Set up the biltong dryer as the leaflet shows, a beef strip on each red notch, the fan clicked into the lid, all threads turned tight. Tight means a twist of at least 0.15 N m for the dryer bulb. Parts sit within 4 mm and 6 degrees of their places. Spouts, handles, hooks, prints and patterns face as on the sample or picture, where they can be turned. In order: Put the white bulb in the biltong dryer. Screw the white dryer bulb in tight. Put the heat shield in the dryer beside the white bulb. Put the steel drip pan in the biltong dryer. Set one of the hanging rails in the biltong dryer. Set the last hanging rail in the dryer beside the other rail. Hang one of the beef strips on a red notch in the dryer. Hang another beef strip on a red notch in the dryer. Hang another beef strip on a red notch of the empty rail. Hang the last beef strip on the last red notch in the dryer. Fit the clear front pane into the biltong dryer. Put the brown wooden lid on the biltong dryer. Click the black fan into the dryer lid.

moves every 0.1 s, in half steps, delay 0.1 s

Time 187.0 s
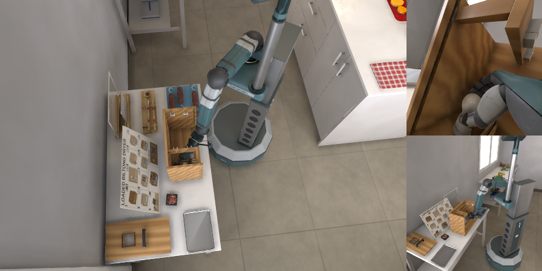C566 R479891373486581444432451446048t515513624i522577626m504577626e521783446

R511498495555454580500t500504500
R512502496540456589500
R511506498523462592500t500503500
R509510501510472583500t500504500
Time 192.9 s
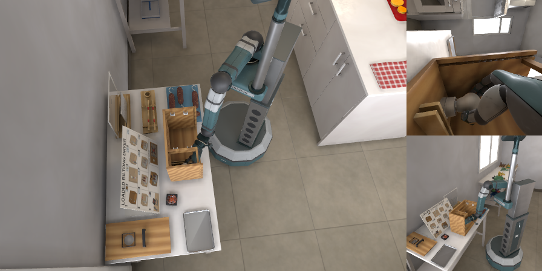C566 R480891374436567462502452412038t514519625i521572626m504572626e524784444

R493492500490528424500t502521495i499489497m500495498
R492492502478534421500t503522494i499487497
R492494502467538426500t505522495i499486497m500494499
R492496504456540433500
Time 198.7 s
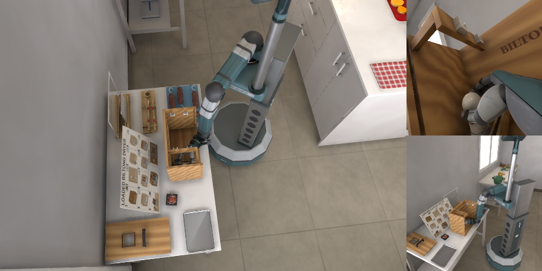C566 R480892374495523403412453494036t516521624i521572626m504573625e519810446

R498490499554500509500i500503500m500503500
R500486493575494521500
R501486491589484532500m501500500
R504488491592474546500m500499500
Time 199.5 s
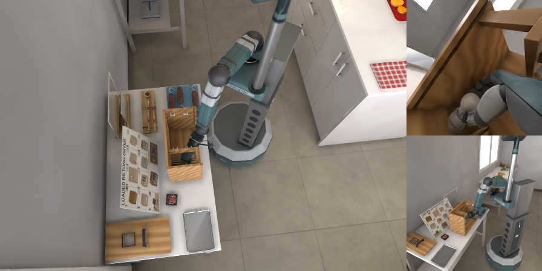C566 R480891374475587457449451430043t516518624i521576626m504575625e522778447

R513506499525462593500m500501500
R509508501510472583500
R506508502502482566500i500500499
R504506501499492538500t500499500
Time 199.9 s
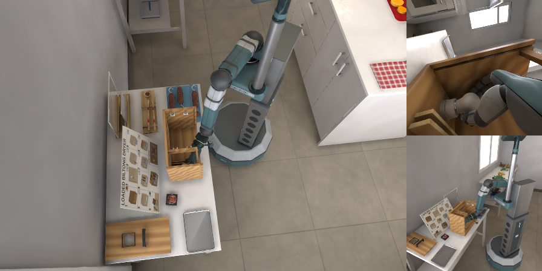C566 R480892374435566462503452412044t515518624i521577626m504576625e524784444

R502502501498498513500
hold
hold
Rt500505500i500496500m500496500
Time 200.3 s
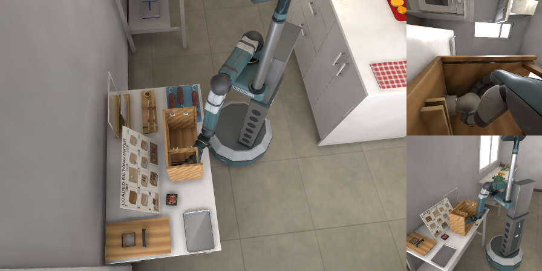C566 R480892374426554459514453413044t515517624i522577625m504576625e525789442

R501498498499500494500
R500496500500504481500m500496500
R498494499502506468500t500499500i500496500m500496500
R496494499499512454500m500501500
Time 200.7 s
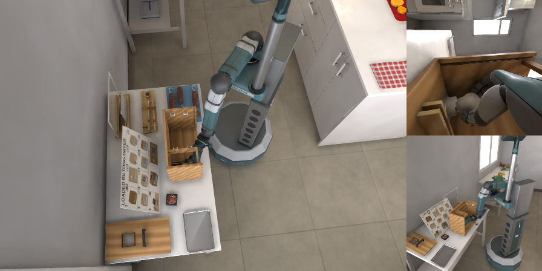C566 R480892374433563461506452412039t515519624i522573625m504573625e525785443

R494492498497518443500t501504500i499499500m501500500
R493494500492522440500t501513498i499496499m500498499
R492494502488524442500t502519496i499491498m500494498
R492496502481526445500t502514498i500492499m500496499
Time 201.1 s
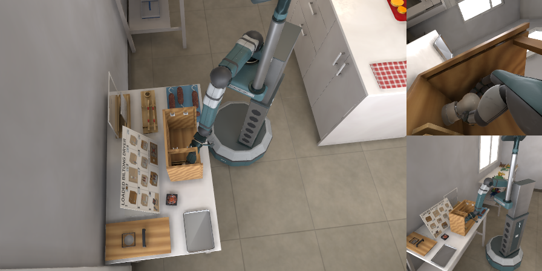C566 R480892374455582465477452415037t513520624i521572625m504573625e524779445

R492496502475530447500t504514497i500491498m500496499
R492498504468530450500t506516497i499491498m500495499
R494500506465528455500t507518496i499490498
R494500506465524465500t509518496
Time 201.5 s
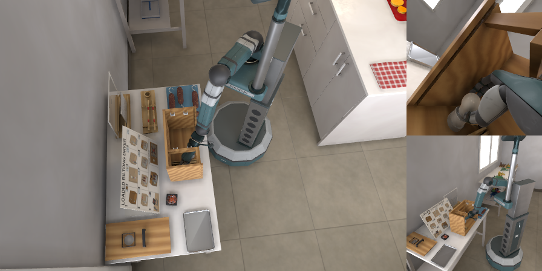C566 R480891374480587455442452433035t509521624i522571625m504572624e523778447

R494500506470518473500t511518497
R495500504481512485500
R496500502t513518497i498489497m500494499
hold
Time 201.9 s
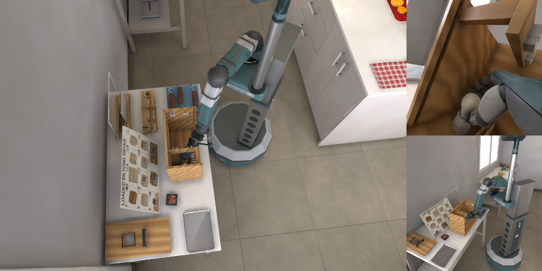C566 R480891374488581442428453448035t511521624i522571625m504572625e521780447

hold
R496500502502500501500t505509499i499495499m500497499
R497500501504498505500t499500500i501500500m500500499
R498500499514492514500t499498500i500502500m500502500
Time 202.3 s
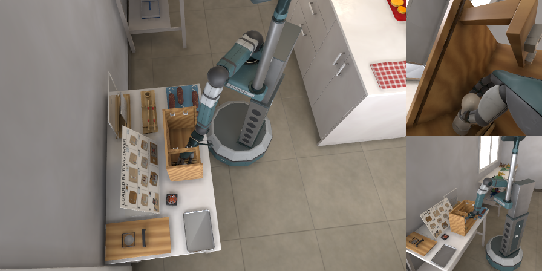C566 R480891374487582444430453447036t512520624i522572625m504572625e521780447

R499498497527484525500t499497500i500504500m500504500
R502498497536474540500i500503500
R505500496540468552500m500502500
R508502498534466561500
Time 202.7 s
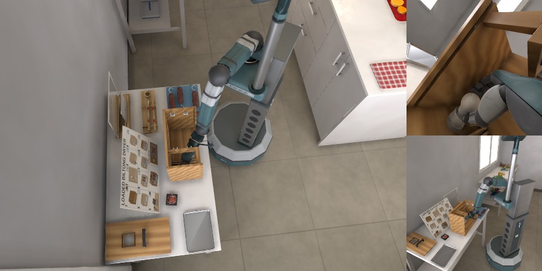C566 R480891374472588461455452425043t511517624i522575625m504576625e523777446

R510502499528466566500
R510506499519470573500t501500500i500501500
R509508501510474572500t502500500i499501500
R508508503503482564500t503500500
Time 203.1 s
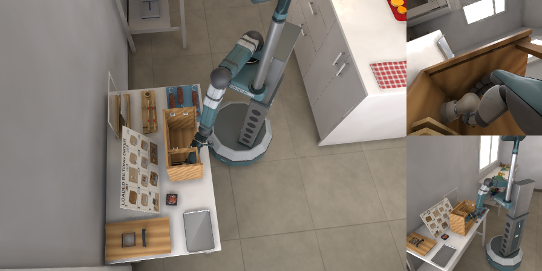C566 R480892374442573464493452413043t512518624i522576625m504576625e524780445

R506506502497488551500
R504504501497494529500
Rt501500500
hold
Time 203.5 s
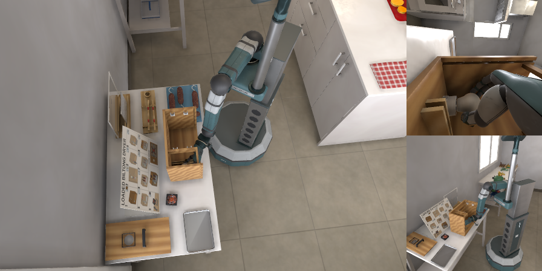C566 R481892374426553459515453413043t514517624i521576625m504576625e525789442

hold
R499500502501500496500t501505500i500495500m501496500
R497500501502502489500
R497498501501504477500i500495500m500496500
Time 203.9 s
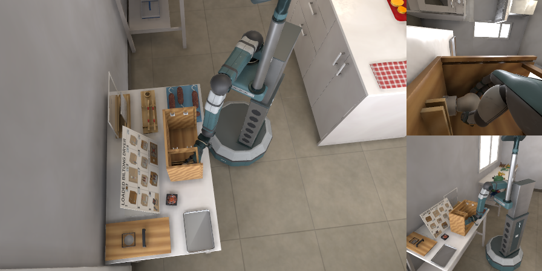C566 R480892374427555459513453413040t515519624i521574625m504574625e525789442

R496494499502508461500i500498500m500500501
R493494500499516444500t501510498i499494498m500498499
R491492499494522433500t502518496i499489497m500495498
R493492500486528431500t503520495i499488497
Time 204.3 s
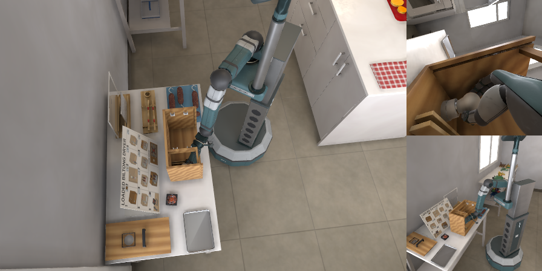C566 R480892374445575464490452413037t514521624i521573625m504573625e524782444

R492494502477532432500t505520496i499487498m500494499
R489496505470534437500
R489496505462536441500t509519496
R490500508453534448500t511520496
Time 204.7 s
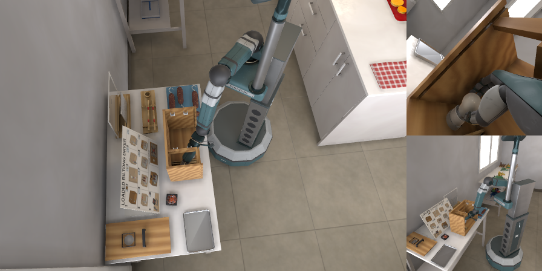C566 R480892374476588458448452429035t508522624i522571625m504572625e523777446

R492504509446532455500t514520496
R493506510438528459500
R493508510435524464500t515520496
R494508508440516475500
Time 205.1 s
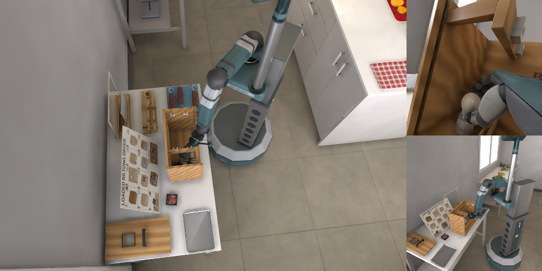C566 R480891375492570429420453462035t509522624i522572626m504573625e520784446

R494508508451510484500
R493506510471506493500
Rt502517495i499488496m500493498
hold
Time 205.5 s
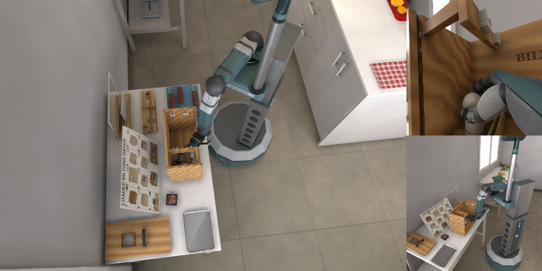C566 R480892374493549413414453480034t519523624i522571626m504573625e519796445

hold
Rt500509499i499494499m500497500
Rt500501500i500500501m500501500
Rt500498500i500503500m500503500
Rt500497500i500504500m500505500
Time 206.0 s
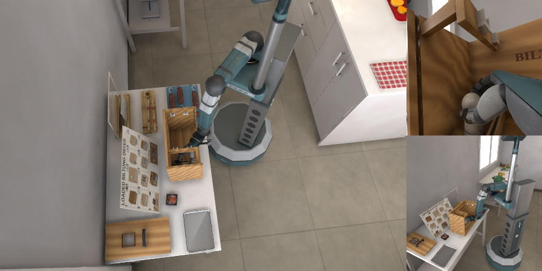C566 R479892374493549413414453481037t520521625i522572626m504574625e519797445

Rt498493500i500509499m500508500
Rt496493500m500505500
Rt495494500i499505500
Rt497498500i499501500
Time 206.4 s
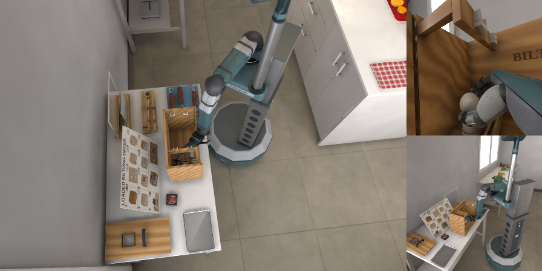C566 R479892375493548413414453481053t517513625i522581625m504580625e518797446

Rt498500500
Ri500499500
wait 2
R503490507508500503500
R508480517517498504500
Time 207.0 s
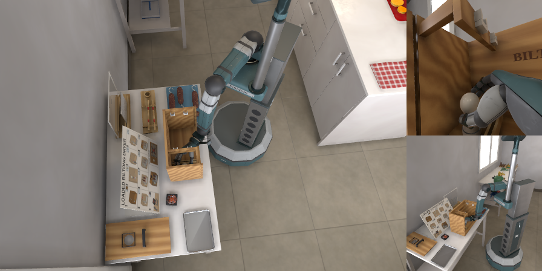C566 R479892375493549413414453481052t515513625i521580625m504580625e518797446

R517472528524498507500
R531474537524496507500
R553482542516494505500
R576492545504492501500
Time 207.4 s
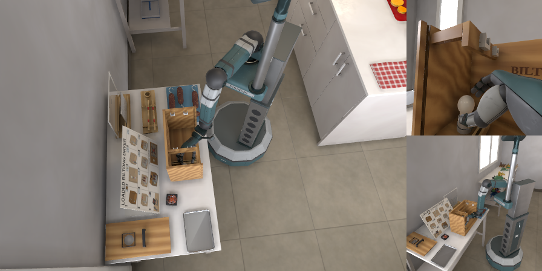C566 R484887382492562422417453471052t515513625i521580625m504580625e519785447

R588494548501492498500
R588488551499492497500
R570456546496496492500
R545420541493500488500
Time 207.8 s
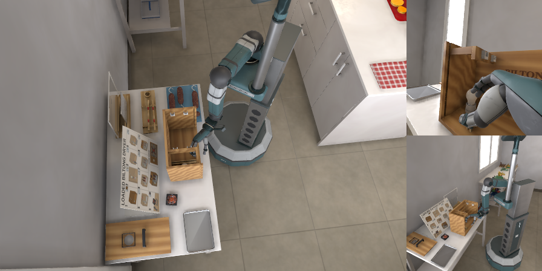C566 R503882394498562422417455466052t515513625i521580625m504580625e525776446

R525396535493504486500
R512386532492506483500
R504382527493508481500
R498382521492508483500
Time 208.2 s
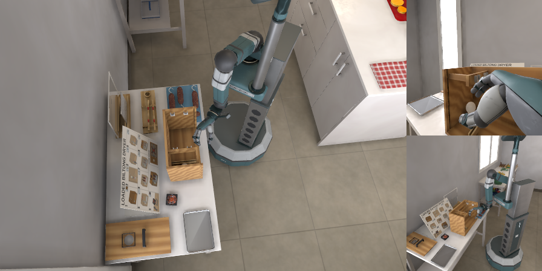C566 R506859401502558419411464472052t515513625i521580625m504580625e530752456

R487384501492508483500
R473392475493508481500
R455418444494506484500
R441446418494504487500
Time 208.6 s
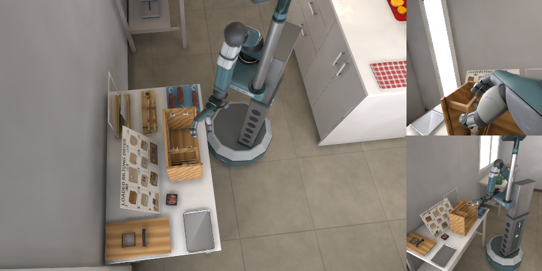C566 R502838399505554416406474478052t515513625i521580625m504580625e537736468

R434472404495504489500
R435488399497502493500
R441498408498502496500
R448500423498502496500
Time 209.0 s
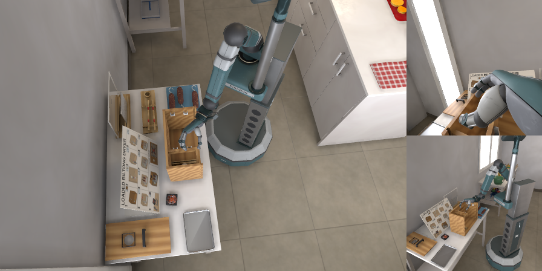C566 R488833376507551414404480481052t515513625i521580625m504580625e536739466

R460502445
R474502466498500499500
R488502485
hold
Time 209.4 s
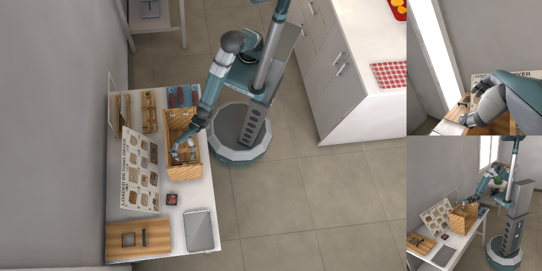C566 R482833367507550414404481481052t515513625i521580625m504580625e533743463

hold
R499500502
R499500502500500500500
hold
hold
R499500502
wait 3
B500500498
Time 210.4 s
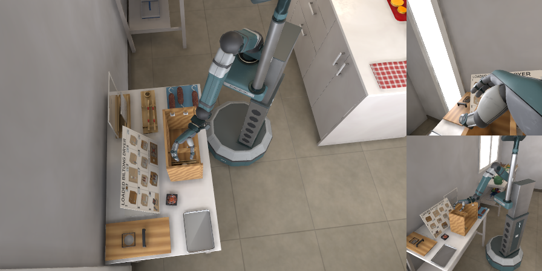C566 R482833367507550414404481482052t515513625i521580625m504580625e533743463

B500500492
B500500482
B500500471
R499498502 B500500462
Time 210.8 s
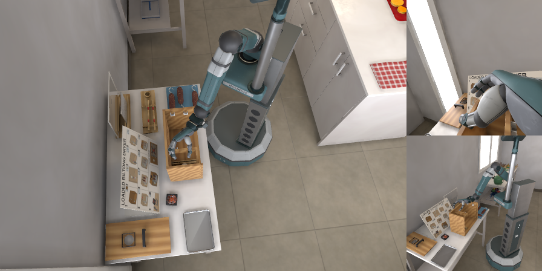C566 R475833372503550413403481486052t515513625i521580625m504580625e531743465

R499498502 B500500454
R499500502500500500500 B500500447
R499500502 B500500440
B500500434
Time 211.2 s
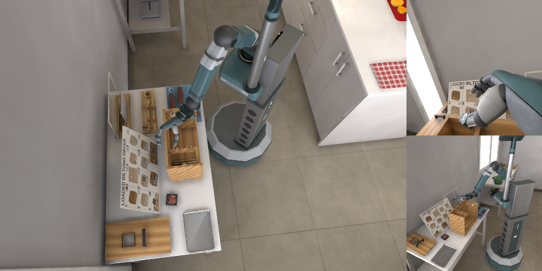C566 R458833387491550414402481499052t515513625i521580625m504580625e527743471

R499498502 B500500428
B500500424
B500500421
R501500503 B500500419
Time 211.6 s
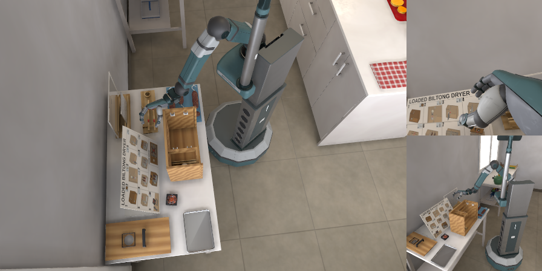C566 R432833422470550419405481523052t515513625i521580625m504580625e519743487

B500500417
B500500417
B500500418
B500500422
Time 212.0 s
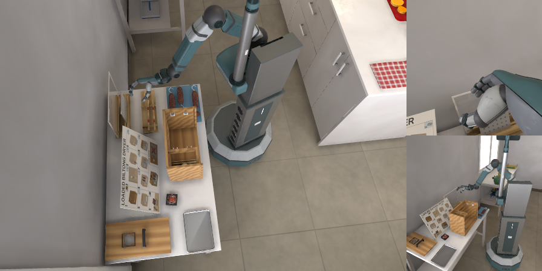C566 R415833461451550429413481546052t515513625i521580625m504580625e515743503

B500500425
B500500430
B500500435
R500500500 B500500442
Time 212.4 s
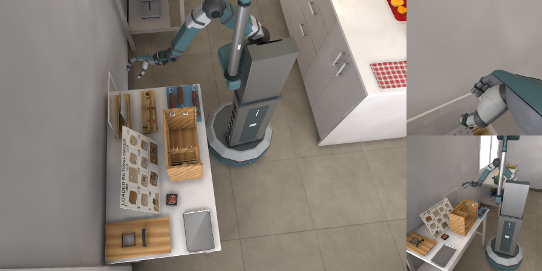C566 R409833497437550440425481563052t515513625i521580625m504580625e516743517

B500500449
B500500457
R501500498 B500500465
B500500475
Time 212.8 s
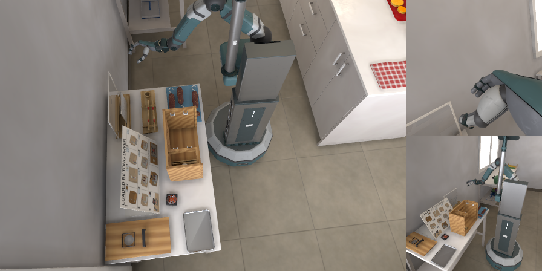C566 R409833518430550449433481572052t515513625i521580625m504580625e517743524

B500500484
R499498497
B504500503
B511500510
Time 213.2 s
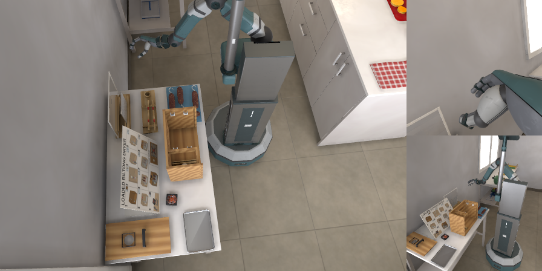C566 R410833524429550451436481574052t515513625i521580625m504580625e518743527

B519500517
B527501523
R500500500 B534501530
B541501535
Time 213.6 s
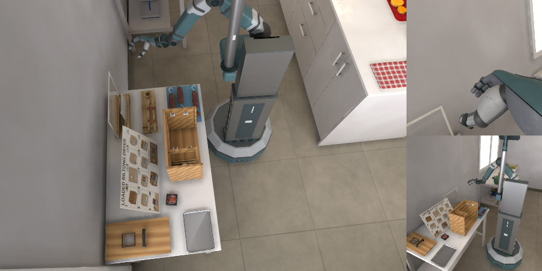C566 R408833523432550446431481570052t515513625i521580625m504580625e516743534

B547502540
B553502546
B558503549
R500500500 B562503552
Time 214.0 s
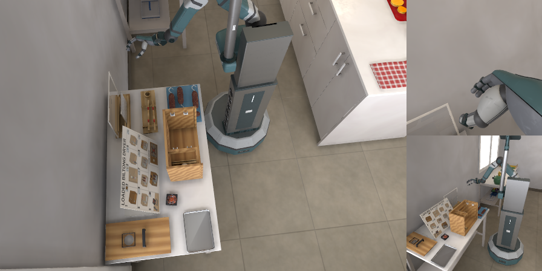C566 R405833522440550438422481560052t515513625i521580625m504580625e511743547

B566503556
B569504558
R500500500 B571504561
B572504561
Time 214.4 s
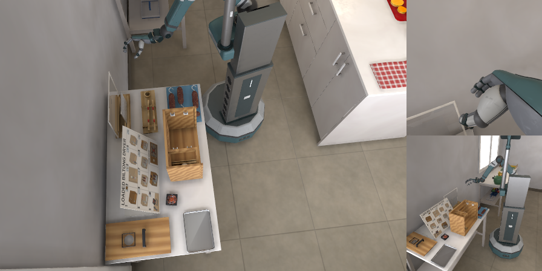C566 R402833521450550429414481547052t515513625i521580625m504580625e504743559

R500500500500500500500 B572504561
B572505561
B570504559
B568504556
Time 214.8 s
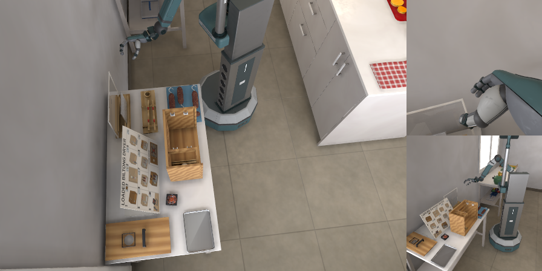C566 R399833518466550420406481529052t515513625i521580625m504580625e489743578

B565504554
B561504552
B556503546
B550503541
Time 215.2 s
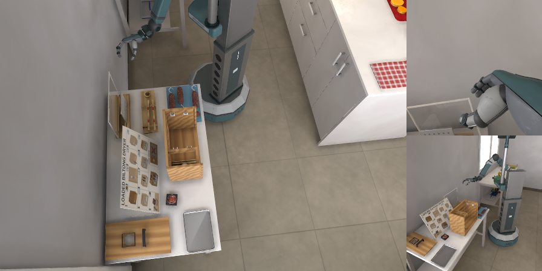C566 R396833515479550416403481513052t515513625i521580625m504580625e476743589

R500500500 B544502536
B538502531
B532502525
R500500500 B524501519
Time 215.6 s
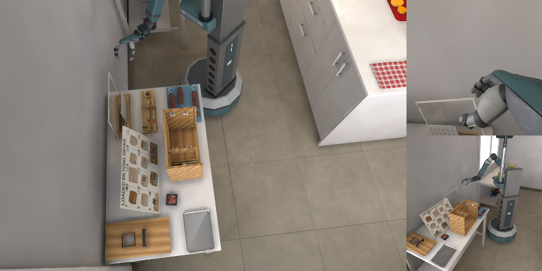C566 R395833513488550414402481503052t515513625i521580625m504580625e467743595

R500500500 B516501511
B507501505
hold
hold
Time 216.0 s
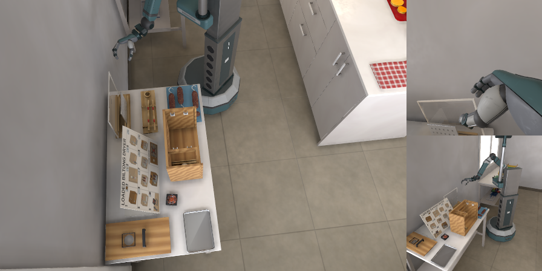C566 R393833514489550414402481502052t515513625i521580625m504580625e464743596

hold
hold
hold
hold
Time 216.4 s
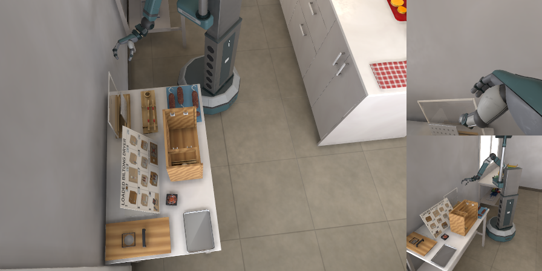C566 R394833514489550414402481502052t515513625i521580625m504580625e464743596

hold
hold
R500502500t500501500i500499500m500499500
R498516496498500499500t500512500i500488500m500488500
R491534492498502496500
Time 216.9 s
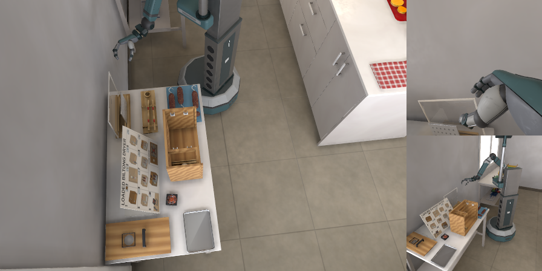C566 R394833513489550414402481502051t515513625i521580625m504580625e463744595

R486560486497502493500t500512500i500488500m500488500
R482582481496502492500t500511500i500492500m500489500
R479598477496502492500t500509500m500495500
R476604475494504491500t500504500i500495500m500495500
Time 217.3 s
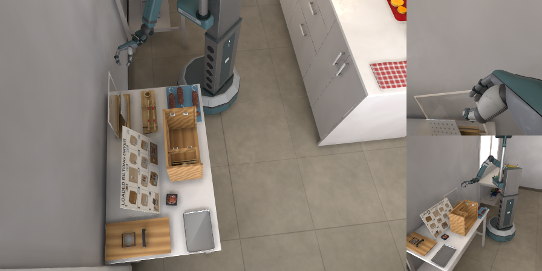C566 R391848509490548413401486503022t515528625i521565626m504564625e457757589

R478594478494504491500t500501499m500499499
R481578485496502492500t500507497i500493498m500496499
R487554491498502496500t500504499i500497499m500499500
R492534494498502499500t501509498i500495498m500498500
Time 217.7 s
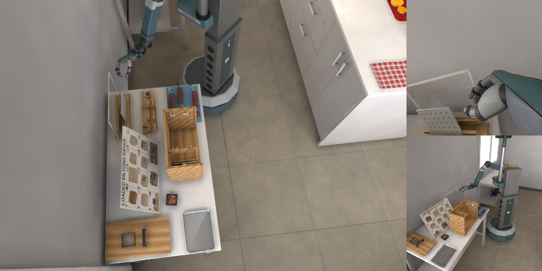C566 R387865505491546412400492505014t515532624i521561625m504562625e452770584

R494516498t501513496i499493497m500497498
R497504501t501514495i499492497m500496498
Rt499492502i500505502m500502501
Rm500503502
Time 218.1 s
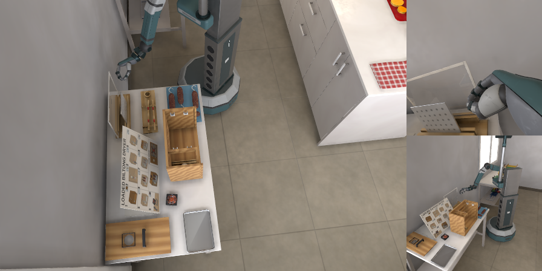C566 R386870504491545411400493506000t516544620i520555623m504558623e451775583

hold
hold
hold
R501498498
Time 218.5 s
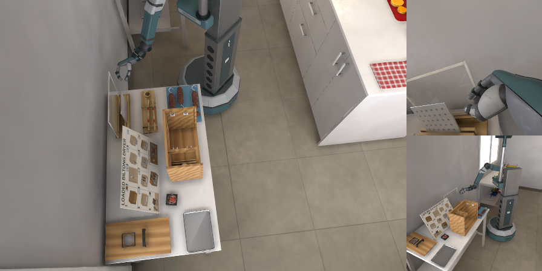C566 R386869504491545411400493506013t515533624i521561625m504561625e451775583

hold
hold
hold
R502508501491502499500t500499500i500501500m500501500
R503520499482504498500
